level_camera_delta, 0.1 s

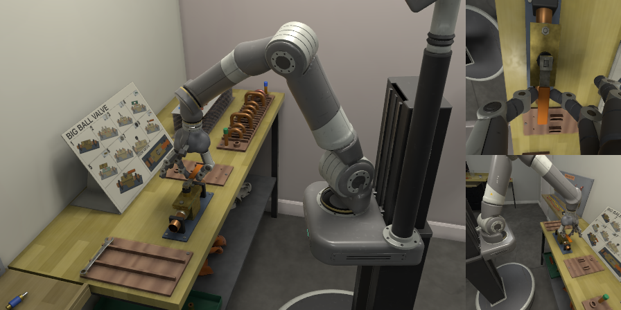R -165 814 1230, -7 100 3, -95 -8 30, 18, tips 0 -21 176, 30 95 176, 0 20 178, -30 95 176. Base. Camera 932, -2 52 85, 100 4 0

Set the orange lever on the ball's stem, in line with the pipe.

R496500486500500500506t500496500i500500500m500503500r500500500 B500500500
